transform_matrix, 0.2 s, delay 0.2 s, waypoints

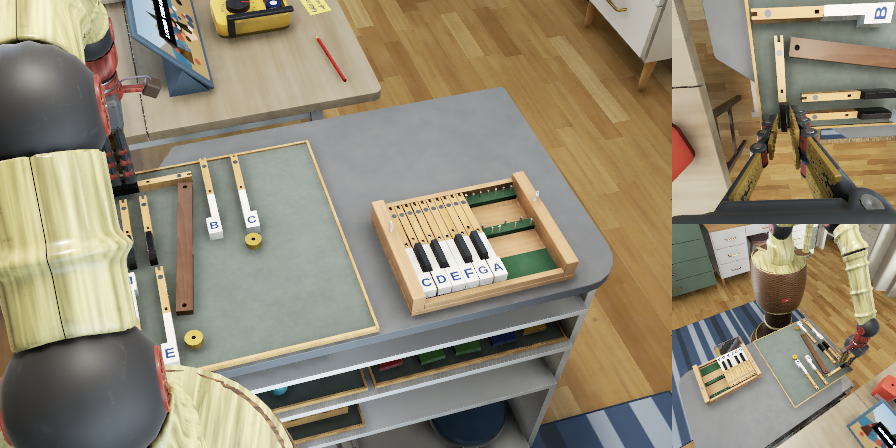R 697 185 784, -1 0 -100, -96 -28 1, 17. Base. Camera -278 -196 1754, 66 1 -75, 2 -100 1
matrix: 0.279 -0.960 -0.015 0.697 -0.960 -0.279 0.001 0.185 -0.005 0.014 -1.000 0.784; gripper: 0.017
base: 0.000 0.000 0.000

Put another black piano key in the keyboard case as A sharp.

matrix: 0.261 -0.965 -0.006 0.697 -0.965 -0.261 0.004 0.184 -0.005 0.005 -1.000 0.780
